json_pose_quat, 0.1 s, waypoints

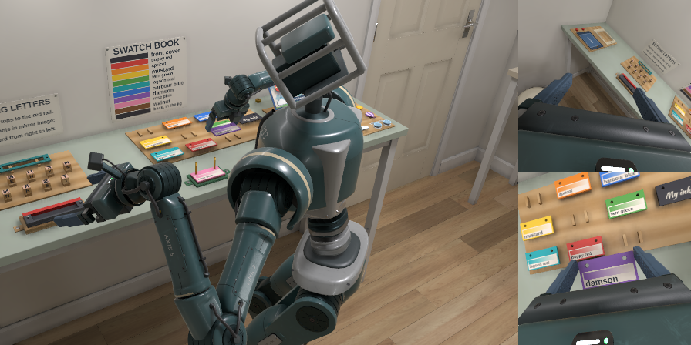R 414 -351 105, 42 -29 -86, -56 -83 1, 99. L 367 429 315, 88 0 -48, 9 -98 17, 110. Base. Camera -222 1080 934, 27 -79 -54, -93 -37 7
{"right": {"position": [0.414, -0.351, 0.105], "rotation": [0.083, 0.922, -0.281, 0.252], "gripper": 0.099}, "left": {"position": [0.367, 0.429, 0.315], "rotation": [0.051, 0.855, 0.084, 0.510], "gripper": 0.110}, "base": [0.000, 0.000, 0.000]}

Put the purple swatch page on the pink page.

{"right": {"position": [0.409, -0.256, 0.105], "rotation": [0.080, 0.924, -0.277, 0.250], "gripper": 0.086}, "left": {"position": [0.367, 0.429, 0.314]}, "base": [0.000, 0.001, -0.001]}
